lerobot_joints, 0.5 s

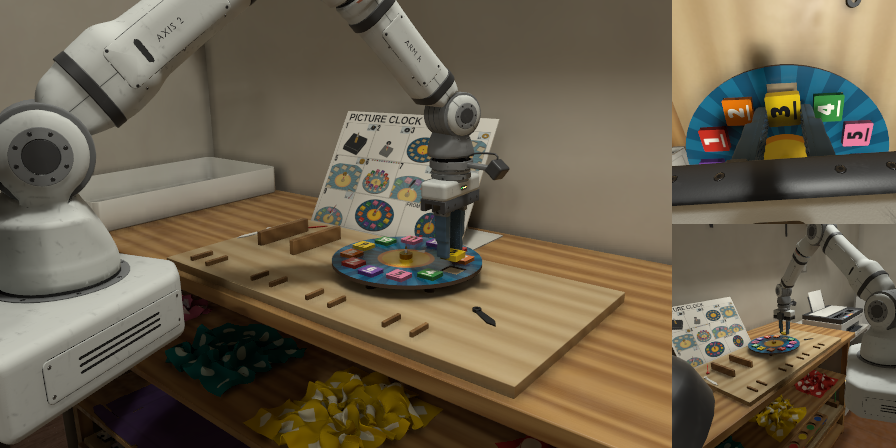R joints 40 46 91 0 42 67, 517 -384 883, 1 -1 -100, -96 29 -1, 31. Torso joints 533. Base. Camera -443 -612 1201, 88 40 -27, 41 -91 -3
{"j1.pos": 40.0, "j2.pos": 46.2, "j3.pos": 90.9, "j4.pos": -0.1, "j5.pos": 42.3, "j6.pos": 67.0, "grip.pos": 28, "t1.pos": 532.7, "forward.pos": 0.0, "left.pos": 0.0, "turn_left.pos": 0.0}

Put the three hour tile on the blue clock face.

{"j1.pos": 40.1, "j2.pos": 47.3, "j3.pos": 90.7, "j4.pos": 0.1, "j5.pos": 41.3, "j6.pos": 68.3, "grip.pos": 19, "t1.pos": 532.8, "forward.pos": 0.0, "left.pos": 0.0, "turn_left.pos": 0.0}
